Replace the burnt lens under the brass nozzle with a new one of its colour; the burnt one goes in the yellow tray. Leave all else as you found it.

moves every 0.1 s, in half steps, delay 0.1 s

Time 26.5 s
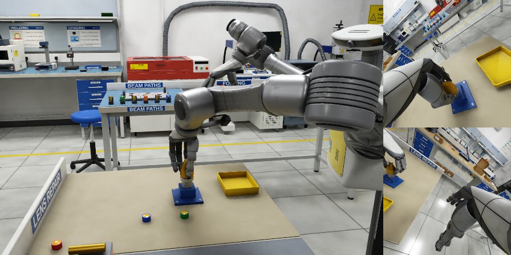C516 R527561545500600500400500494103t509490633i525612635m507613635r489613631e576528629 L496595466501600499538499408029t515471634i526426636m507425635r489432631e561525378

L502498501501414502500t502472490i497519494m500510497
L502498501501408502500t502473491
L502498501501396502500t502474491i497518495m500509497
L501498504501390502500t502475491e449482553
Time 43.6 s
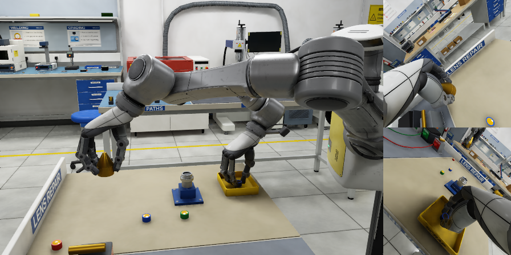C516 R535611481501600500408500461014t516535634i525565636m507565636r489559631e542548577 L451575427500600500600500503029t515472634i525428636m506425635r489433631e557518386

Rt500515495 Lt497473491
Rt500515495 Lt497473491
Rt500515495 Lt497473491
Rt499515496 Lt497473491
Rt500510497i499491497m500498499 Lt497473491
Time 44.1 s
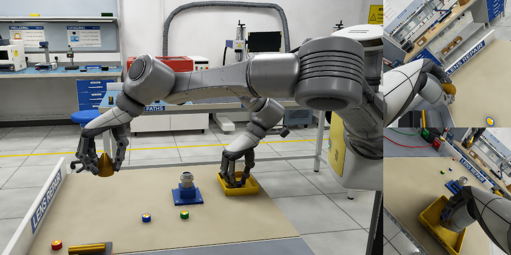C516 R535611481500600500408500461014t516535634i525565636m507565636r489559631e542548576 L451575427500600500600500503029t515472634i525428636m506425635r489433631e557518386

Rt500503499i500497499m500499500 Lt497473491
Rt500500499i500501500m500501500 Lt497473491
Rt500499500r500501500 Lt497473491
Ri499501500m500501500r500502500 Lt497473491
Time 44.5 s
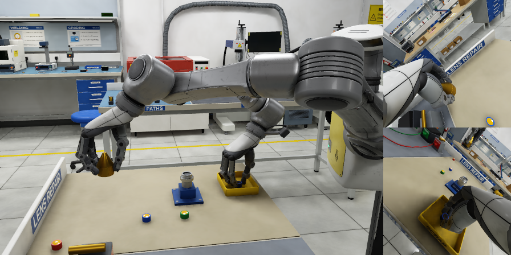C516 R535611481500600500408500461016t516534634i526566636m507566636r489559631e542548576 L451575427500600500600500503029t515472634i525428636m506425635r489433631e557518386

Rt500499500i500501500m500501500 Lt497473491
Rt500497500i500504500m500504500r500504500 Lt497473491
Rt499494500i500508500m500507500r500509500 Lt497473491
Ri500506500r500509500 Lt497473491
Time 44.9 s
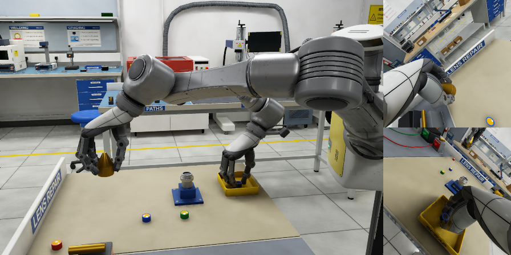C516 R535611481500600500408500461020t515532634i525568636m507568636r489562631e542548577 L451575427500600500600500503029t515472634i525428636m506425635r489433631e557518386

Rt500498500i500503499r500510500 Lt497473491
Rm500501499 Lt497473491
Lt497473491m501511497
R502494501 Lt497473491
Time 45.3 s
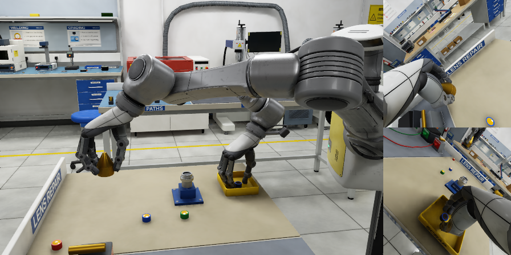C516 R535611481500600500408500461030t515528634i525574635m507574636r489574631e542548577 L451575427500600500600500503029t515472634i525428636m506425635r489433631e557518386

R502480501501502502500 Lt497473491
R501460504501504502500 L506498505t497473491
R500434515500508500500 L511504516500502500500t496474491i498515496
R500418534500510500500 L516512533t496474491
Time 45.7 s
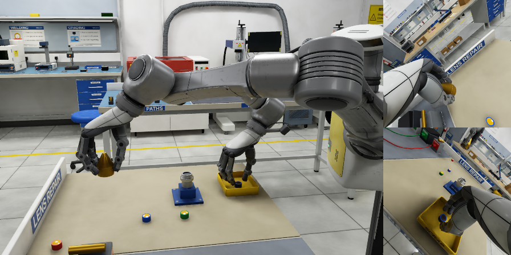C516 R535609481500600500408500462029t515528634i525574635m507574635r489575631e542545576 L451575427500600500600500503030t515472634i526428636m507425636r489433631e557518386

R495416566500514500500 L524524553500504500500t496474491m499510496
R489424595500518500500e530468585 L531534570500506500500t496475492
R486436613500518500500 L538544585500508500500t496475492e482502516
R486444619500518500500 L542554592500510500500t496475492m500511496e477502521
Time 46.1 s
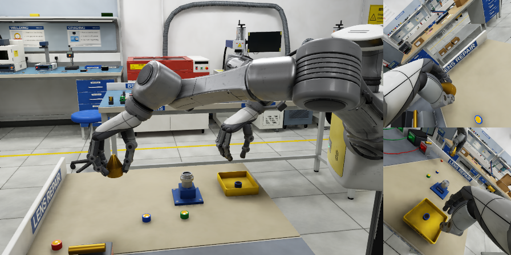C516 R534591493500600500404499471029t515528634i525574635m507574635r489575631e547536587 L455580436500600500600500500030t515472634i526428636m507425636r489433631e556519387

R486448621502520499500 L542566590500510500500t496475492
R486448621502520499500 L537576575502510499500t496475492
R486448621502518499500 L526584551502510499500t496475492
R486450619499516498500 L515586529502508499500t496475492
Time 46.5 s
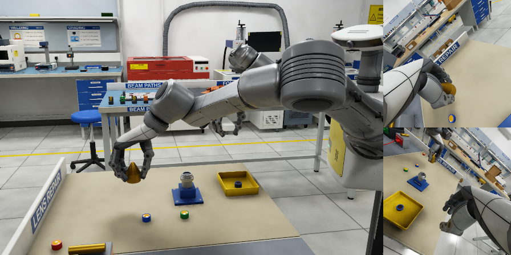C516 R530581517499600500401499484029t515528634i525574635m507574635r489575631e557532609 L463594454500600499600500493030t515472634i526428636m507425635r489433631e551521390

R488454608501512498500 L508572514t496475492
R490460593502508499500 L504552505t496475492e481522508
R493470569 L502532499t496475492
R497480545 L502520499t496475492
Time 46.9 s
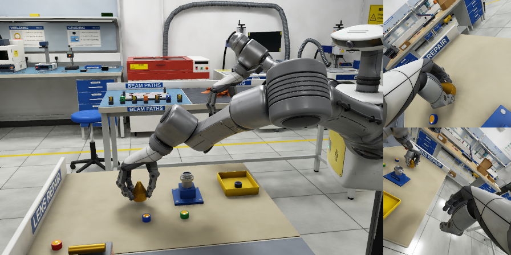C516 R527571539500600500400500493029t515528634i525574635m507574635r489575631e571531626 L465609457500600500599500490030t515472634i526428636m507425635r489433631e547528391

R498490521 Lt496475492
R500496506 L502502499t496475492
Lt496475492
Lt496475492
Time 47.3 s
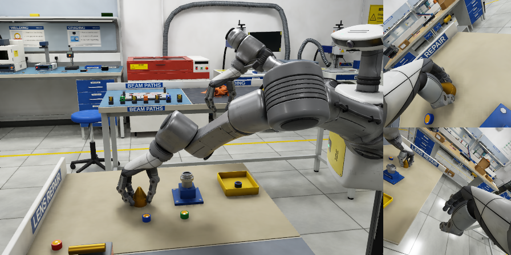C516 R526569545500600500400500493029t515528634i525574635m507574635r489575631e575531630 L465612457500600500599500490030t515472634i526428636m507425635r489433631e546529391

Lt496475492
Lt496475492
L500498500t496475492
R502500499 Lt496475492
Lt496475492
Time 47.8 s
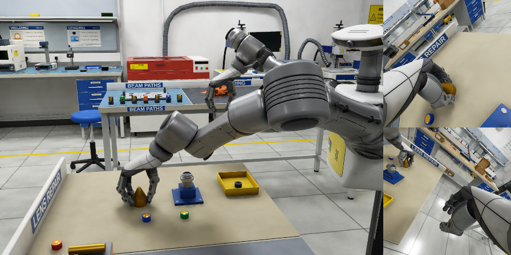C516 R526569545500600500400500494029t515528634i525574635m507574635r489575631e575531630 L464612457500600500599500490030t515472634i526428636m507425635r489433631e546529391

Lt497475492
Lt497475492
Lt497476493m500510497
Lt498488497i499507498m500505498
Lt500500499i500499500m499500500
Lt500501500m500499500r500499500
hold
Li500499500m501499500r500498500
Lt500501500i500498500m500498500r500498500
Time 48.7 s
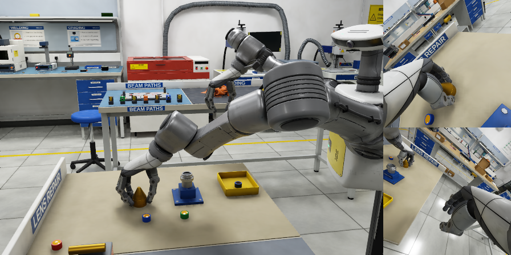C516 R526569545500600500400500494029t515528634i525574635m507574635r489575631e575531630 L464612457500600500599500490034t514475634i526426636m507423636r489432631e546529391

Lt499504500i500494500m500494500r500494500
L502500499t499506500i499493500r500490500
Lt499504500i499496500m500497500r500490500
Lt500501500m500501500
L502486501
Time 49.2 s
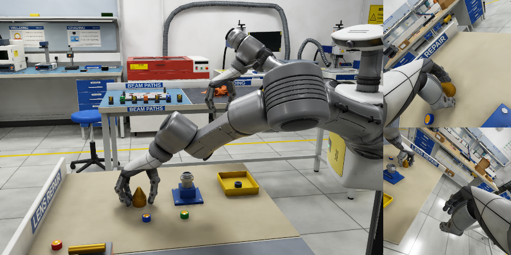C516 R526569545500600500400500494029t515528634i525574635m507574635r489575631e575531630 L464612457500600500599500490045t514479634i525419636m507417636r489422632e546529391

L502468501
L502442501500498500500
L502420499498494501500
L507408488498492501500e523458501
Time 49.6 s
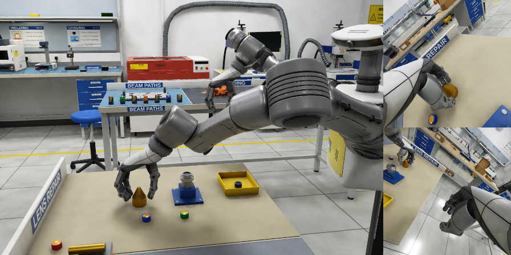C516 R526569545500600500400500494029t515528634i525574635m507574635r489575631e575531630 L464609457500600501599500490044t514479634i525419636m507419636r489420632e547527391

L514408471500492500500e534460490
L521442446500494500500
L527494423500494500500
L529538416499494498500
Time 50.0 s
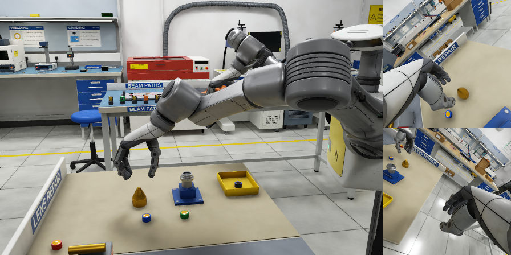C516 R526569545500600500400500493029t515528634i525574635m507574635r489575631e575531630 L466591453499600501600501495043t514479634i525419636m507419636r489420632e555520387

L525556424499494498500
L519554451
L510542478
L505526496
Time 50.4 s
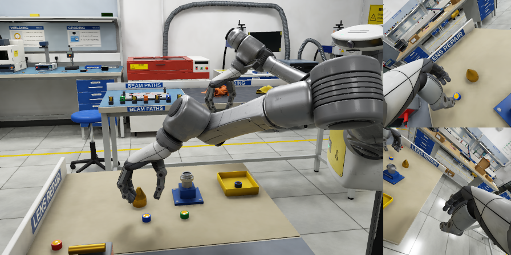C516 R526569545500600500400500494029t515528634i525574635m507574635r489575631e575531630 L471600437500600500600500499043t514479634i525419636m507419636r489420632e562526378

L502512501
L502502501
hold
hold
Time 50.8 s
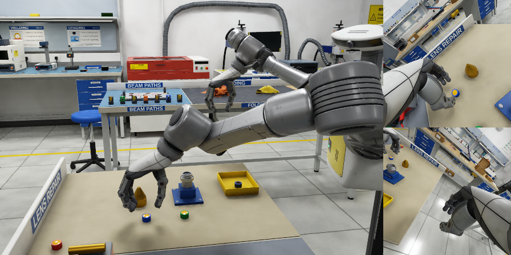C516 R526569545500600500400500494029t515528634i525574635m507574635r489575631e575531630 L472604436500600500600500499043t514479634i525419636m507419636r489420632e561527377

L502500501t500499500i500503499m500501499r500501500
L502512501t501496500i500506499m500505499r500504500
L502524501i499504500m500502500r500505500e488504508
L502530501t501487498i499507499m500503500
L502528501t500499500i500501500r500501500
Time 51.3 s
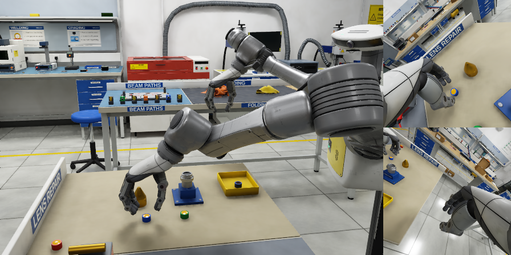C516 R526569545500600500400500493029t515528634i525574635m507574635r489575631e575531630 L472607436500600500600500499037t514476634i525424635m507422635r489423632e561528377

L504522501t500496500i500503500m500502500
L502514501t499504501i500498501m500502500
L502506501
hold
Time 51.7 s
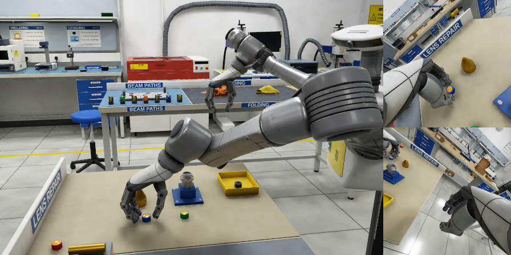C516 R526569545500600500400500493029t515528634i525574635m507574635r489575631e575531630 L472612436500600500600500499030t515471634i525427635m507424635r489424632e559530378

hold
L502498499
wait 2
Lt500498500i500503500m500501500r500502500
Lt501495500i500506499m500504500r500505500
Li500506499m500504500r500505500
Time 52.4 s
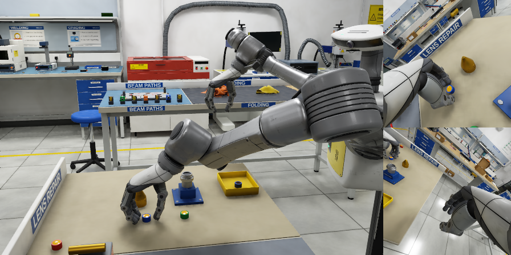C516 R526569545500600500400500494029t515528634i525574635m507574635r489575631e575531630 L472612436500600500600500499032t515473634i524426636m507425635r489424632e559530378

Lt501496500i500506500m500504500r500506500
Lt501496500m500504500r500506500
Li500504500m500504500r500506500
Lt500499500m500505500r500506500
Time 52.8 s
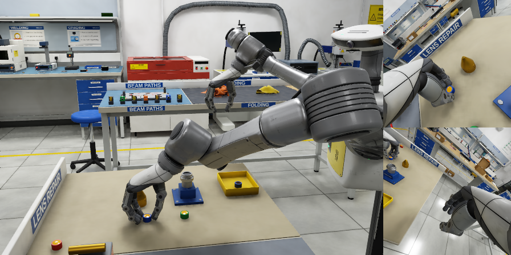C516 R526569545500600500400500494029t515528634i525574635m507574635r489575631e575531630 L472612436500600500600500499020t516468634i524433636m507430635r489432632e559530378

Lt500501500i500501500m500505500r500506500
Lm500505500r500506500
Lm500505500r500506500
Lt500498500i500502500m499500500r500501500
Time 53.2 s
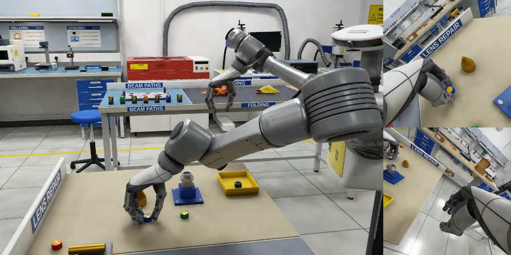C516 R526569545500600500400500494029t515528634i525574635m507574635r489575631e575531630 L472612436500600500600500499018t515469634i525434636m507436635r489439632e559530378

Lt501492499i500504499m500500499
Lt501490498i500505499m500500499
Lt501492498m500502499
L502496501t501492498i499506498
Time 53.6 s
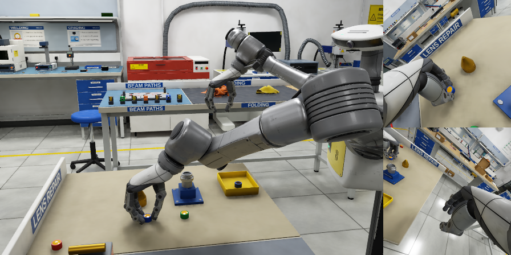C516 R526569545500600500400500494029t515528634i525574635m507574635r489575631e575531630 L472612436500600500600500499016t516467635i525435636m506436635r489441632e559530378

L502482501t501491497i499507497m500503499
L503464503t501490497
L509440510500504500500t501489497i499508498m500504499r500501500
L516422520498508501500t501489497r500502500
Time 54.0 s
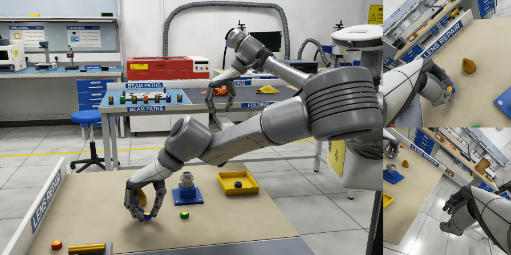C516 R526569545500600500400500494029t515528634i525574635m507574635r489575631e575531630 L472609436500600500600500499014t516466634i525435635m507437635r489440632e560529377

L533418540498510501500t501489497i498509498e516466506
L549426560500510500500t501488497i498509497e511466509
L560436574500510500500t501486496i498510496m500504498e506468513
R502498501 L565448577500510500500t501484495i498511496e501472516
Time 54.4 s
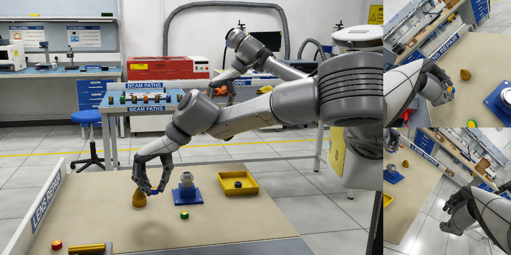C516 R526569545500600500400500494029t515528634i525574635m507574635r489575631e575531630 L478594443500600500600500493014t516466634i525435636m506437635r489442632e564523377

L566456581500510500500t501484495m500504498e496472520
L566462581499510498500t501484495
L559488572499508498500t501484495
L548516557499506498500t501484495
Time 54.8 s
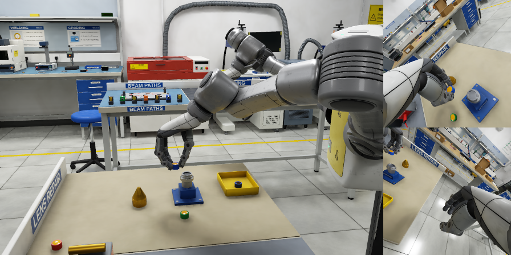C516 R526569545500600500400500494029t515528634i525574635m507574635r489575631e575531630 L490585459499600500599501486013t516466634i525435636m507438635r489442632e564517381

L529532533t501484495
L512532513502502499500t501484495
L503522503t501484495
L502510499t501484495
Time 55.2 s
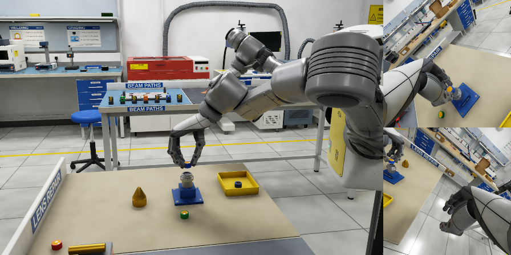C516 R526569545500600500400500493029t515528634i525574635m507574635r489575631e575531630 L497589467500600499599500483013t516466634i525435636m507437635r489442632e561517383

Lt501484495
Lt501484495
Lt501485495
Lt501485495
Lt501485495
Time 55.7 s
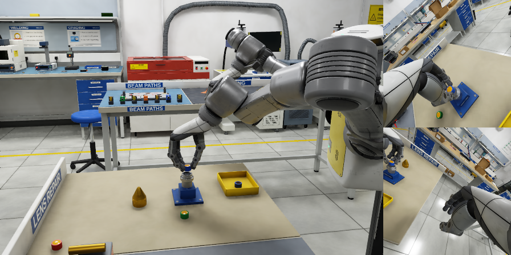C516 R526569545500600500400500493029t515528634i525574635m507574635r489575631e575531630 L497591467500600500599500483013t516466634i525435636m507437635r489442632e560518383

L500502500t501485496
L499508498t501485496
L499512498t501485496
L501512498t501484496
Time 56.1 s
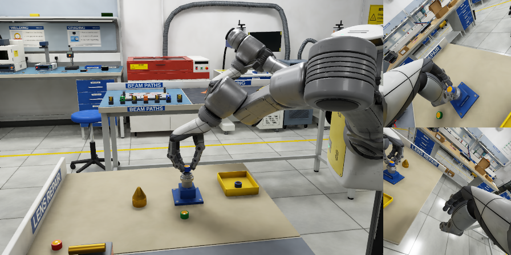C516 R526569545500600500400500494029t515528634i525574635m507574635r489575631e575531630 L496592466500600500599500483014t516466634i525435636m507438635r489442632e560519383

L502508499t501484495
L502506501t501484495
Lt501484495
L500504500t501484495
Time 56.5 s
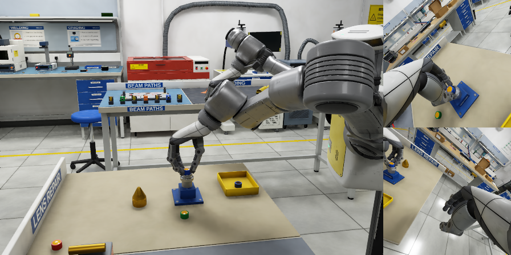C516 R526569545500600500400500494029t515528634i525574635m507574635r489575631e575531630 L496594466500600500599500483013t516466634i525435636m507438635r489442632e559520383

Lt501485495
Lt501484495
Lt501484495
Lt501484495
Lt501488497i499508497m500503499
Lt500496499i500503499m500501500
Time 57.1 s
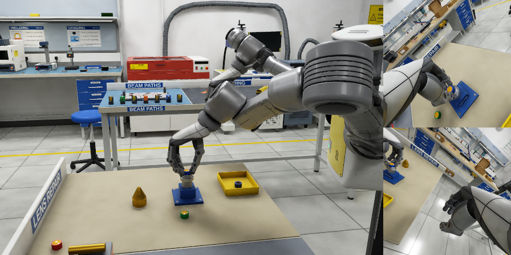C516 R526569545500600500400500494029t515528634i525574635m507574635r489575631e575531630 L496594466500600500599500483013t516466634i525435636m507438635r489442632e559520383

Lt500501500i500499500m500499500
Lr500499500
Li499499500m500498500r500498500
Lt500500499i500499500m500498500
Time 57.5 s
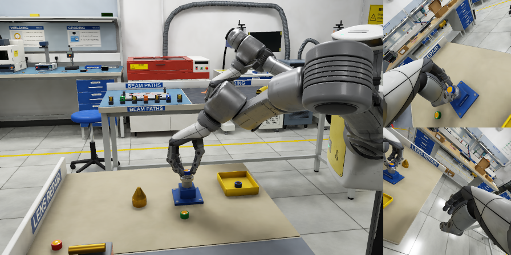C516 R526569545500600500400500494029t515528634i525574635m507574635r489575631e575531630 L496595466500600500599500483017t515468634i525434636m507437635r489442632e559520383

Lt500502500i500497500m500496501r500496500
Lt499506500i500492500m500490501r500492500
Lt499509500i500490500m500488500r500486500
Lt499508500i500491500m500488500
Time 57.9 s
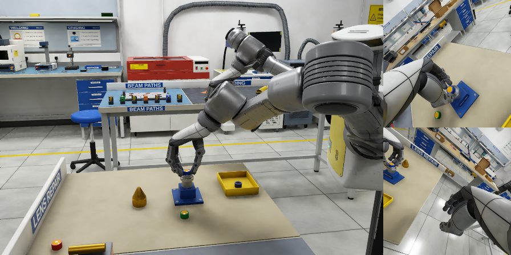C516 R526569545500600500400500493029t515528634i525574635m507574635r489575631e575531630 L496595466500600500599500483023t515471634i525430636m507432635r489437632e559520383

Lt499504500m500493500r500490500
Lt500501500r500493500
hold
hold
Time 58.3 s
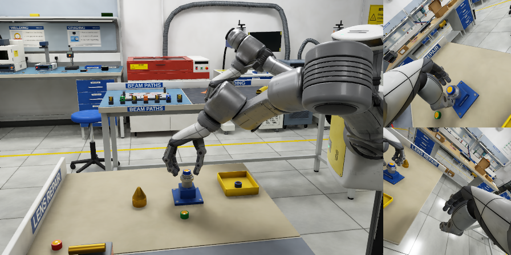C516 R526569545500600500400500493029t515528634i525574635m507574635r489575631e575531630 L496595466500600500599500483040t514478634i525422636m507421635r489423632e559520383

L502496501
L502484501
L500470500500498500500e506482507
L486454496
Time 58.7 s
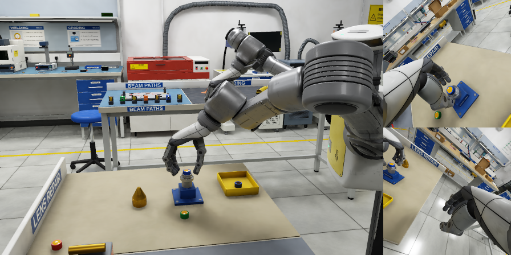C516 R526569545500600500400500494029t515528634i525574635m507574635r489575631e575531630 L496594466500600500599500483040t514478634i525422636m507421635r489421632e559520383

L468446491500496500500
L440464482500496500500
L418492477498494501500
L405514474498494501500e464506527
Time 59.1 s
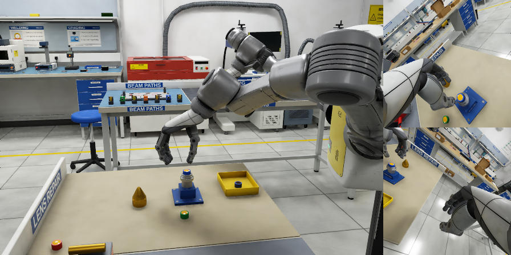C516 R527569545500600500400500494029t515528634i525574635m507574635r489575631e575531630 L491586465500600500599500485040t514478634i525422636m507421635r489421632e561516384

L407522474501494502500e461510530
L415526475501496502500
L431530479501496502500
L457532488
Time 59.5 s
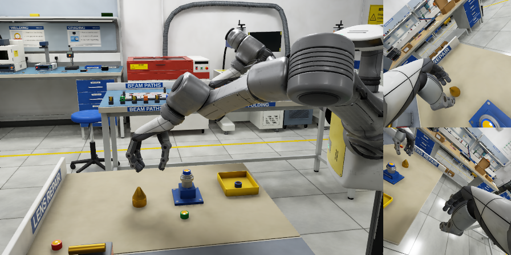C516 R526569545500600500400500493029t515528634i525574635m507574635r489575631e575531630 L471589459501600500599499489040t514478634i525422636m507421635r489421632e554518389

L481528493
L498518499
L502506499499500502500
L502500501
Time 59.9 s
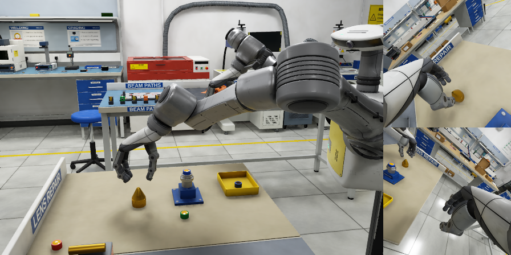C516 R526569545500600500400500493029t515528634i525574635m507574635r489575631e575531630 L464595457501600500599499490040t514478634i525422636m507421635r489421632e550521391

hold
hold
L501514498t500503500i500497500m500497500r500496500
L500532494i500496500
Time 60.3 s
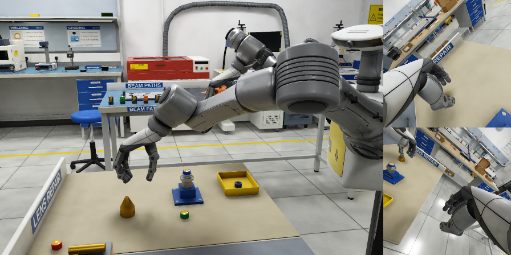C516 R526569545500600500400500494029t515528634i525574635m507574635r489575631e575531630 L464595457500600500599500490040t514478634i525422636m507421635r489421632e550521391

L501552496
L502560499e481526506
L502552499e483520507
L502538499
